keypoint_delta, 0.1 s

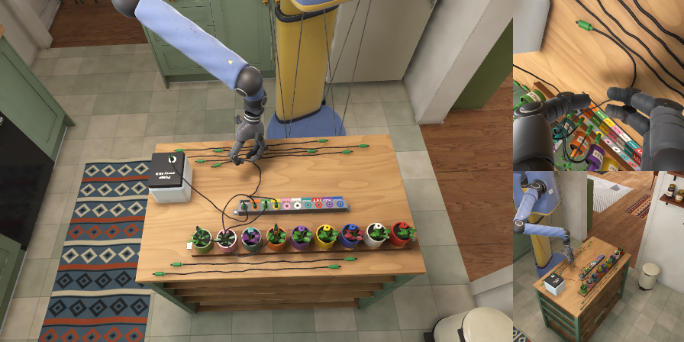R -87 1089 673, -17 91 -37, 75 37 55, 23, tips 0 -24 159, 15 22 160, -15 22 160. Base. Camera 2071, -4 87 50, 100 4 0

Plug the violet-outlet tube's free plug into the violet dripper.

R478496500496511525511502504t500500501i500500500m500500500 B500500500
